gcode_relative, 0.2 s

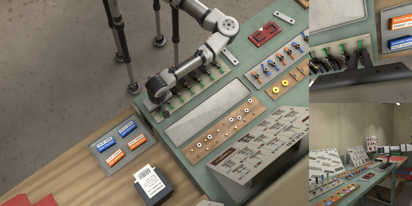R 665 -170 893, -1 0 -100, 22 -97 0, 16. Base. Camera 1161 -326 2236, -36 10 -93, 40 92 -5

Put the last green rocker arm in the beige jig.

G91 G1 X0.6 Y0.6 Z-3.0 A0.0 B0.0 C0.0 S9.4
